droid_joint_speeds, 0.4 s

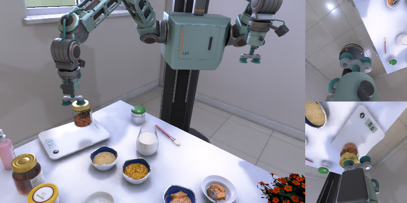R joints 134 17 -37 85 -24 -47 -20, 523 -550 146, -1 1 -100, 0 -100 -1, 0. L joints 148 -1 42 87 44 -61 -2, 529 53 317, 0 0 -100, 0 -100 0, 40. Torso joints 578. Camera 1203 -371 534, -87 13 -48, 11 99 6

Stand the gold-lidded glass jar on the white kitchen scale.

[-0.14, 0.10, 0.02, -0.08, 0.00, 0.08, -0.04, 1.00, 0.00, 0.00, 0.00, 0.00, 0.00, 0.00, 0.00, 0.00, 0.000]
